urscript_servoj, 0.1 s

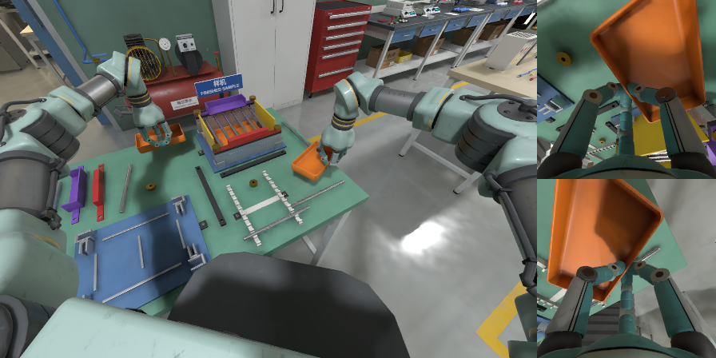R joints 96 15 -106 66 -107 95 -41, 605 -89 885, 0 0 -100, -48 -88 0, 0, tips 0 -10 146, 5 3 146, -5 3 145. L joints 87 50 -82 53 -133 114 5, 581 499 901, 0 0 -100, 77 64 0, 0, tips 0 10 146, 5 -4 146, -5 -4 145. Torso joints 311. Base. Camera 105 17 1343, 65 13 -75, 19 -98 0
servoj([1.6829, 0.2566, -1.8441, 1.1542, -1.8713, 1.6649, -0.7077]) # right
rq_move(255) # right
set_thumb([0.000, -0.010, 0.146]) # right
set_index([0.005, 0.003, 0.146]) # right
set_middle([-0.005, 0.003, 0.145]) # right
servoj([1.5235, 0.8798, -1.4365, 0.9310, -2.3140, 1.9862, 0.0870]) # left
rq_move(255) # left
set_thumb([0.000, 0.010, 0.146]) # left
set_index([0.005, -0.004, 0.146]) # left
set_middle([-0.005, -0.004, 0.145]) # left
set_torso([0.311])
set_base([0.000, 0.000, 0.0000])

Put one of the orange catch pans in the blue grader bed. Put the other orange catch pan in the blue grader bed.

servoj([1.6849, 0.2580, -1.8430, 1.1610, -1.8729, 1.6641, -0.7016]) # right
rq_move(213) # right
set_thumb([0.000, 0.011, 0.132]) # right
set_index([-0.021, -0.012, 0.123]) # right
set_middle([0.020, -0.012, 0.123]) # right
servoj([1.5230, 0.8846, -1.4348, 0.9369, -2.3135, 1.9846, 0.0891]) # left
rq_move(213) # left
set_thumb([0.000, -0.011, 0.132]) # left
set_index([-0.021, 0.012, 0.123]) # left
set_middle([0.021, 0.012, 0.123]) # left
set_base([-0.002, 0.002, 0.0002])
